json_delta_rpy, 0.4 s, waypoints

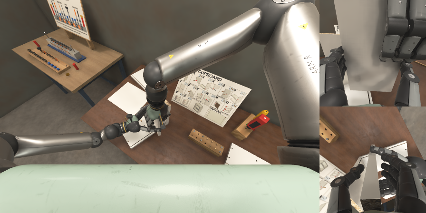R 383 11 231, -1 -1 -100, -34 94 -1, 39, tips 0 -30 145, 23 28 146, 0 27 146, -23 28 147. L 418 35 197, 35 -94 1, -94 -35 0, 126, tips 0 77 144, 23 -71 146, 0 -70 146, -23 -70 146. Base. Head 0 57. Camera 125 2 773, 54 0 -84, 0 -100 0

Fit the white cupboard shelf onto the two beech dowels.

{"right": {"position": {"x": -0.3, "y": 0.5, "z": -2.2}, "rotation": {"roll": 0.1, "pitch": -0.1, "yaw": 0.0}, "grip": 0.26, "thumb": {"thumb_x": 0.0, "thumb_y": 4.0, "thumb_z": 0.0}, "index": {"index_x": 0.0, "index_y": -5.0, "index_z": 0.0}, "middle": {"middle_x": 0.0, "middle_y": -5.0, "middle_z": 0.0}, "ring": {"ring_x": 0.0, "ring_y": -5.0, "ring_z": 0.0}}, "left": {"position": {"x": -0.3, "y": -0.2, "z": 0.7}, "grip": 0.91, "thumb": {"thumb_x": 0.0, "thumb_y": -55.3, "thumb_z": 6.5}, "index": {"index_x": 0.0, "index_y": 23.1, "index_z": 5.0}, "middle": {"middle_x": 0.0, "middle_y": 28.7, "middle_z": 4.7}, "ring": {"ring_x": 0.0, "ring_y": 30.0, "ring_z": 4.2}}, "base": {"forward": 0.0, "left": 0.1, "turn_left": 0.0}}
